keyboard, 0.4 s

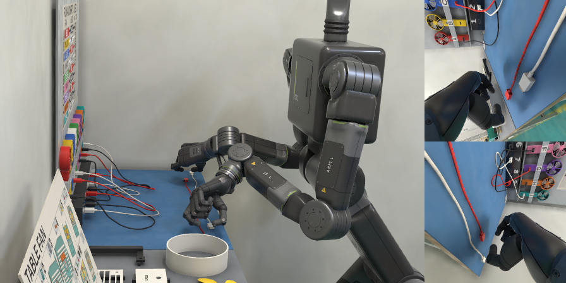R -49 564 1950, -12 64 76, -99 0 -15, 11, tips 17 28 107, 18 65 108, 6 43 74, -10 40 66, -21 39 59. L 20 564 1455, 11 64 -76, 99 0 15, 15, tips 17 -26 106, 17 -68 108, 6 -43 74, -10 -40 66, -21 -39 59. Base. Camera 601, 1 23 97, 100 -6 0

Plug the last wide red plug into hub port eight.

R> a2 f1 w1 L> a2
